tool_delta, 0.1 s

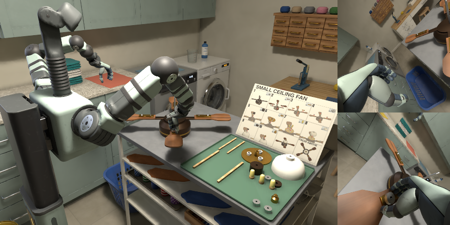R 19 595 1095, 0 100 0, -41 0 91, 44, tips 12 11 105, 17 68 106, 3 68 105, -10 68 102. L -361 429 1391, 0 100 0, -60 0 -80, 48, tips 13 -9 104, 17 -70 106, 4 -70 105, -10 -71 103. Base. Camera 712, -1 42 91, 100 1 0

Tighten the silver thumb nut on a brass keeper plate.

R500500500500500445499t500502500i500499500m500499500r500499500 L500500500500500500501t500500500i501500499m500499501r500500500 B500500500
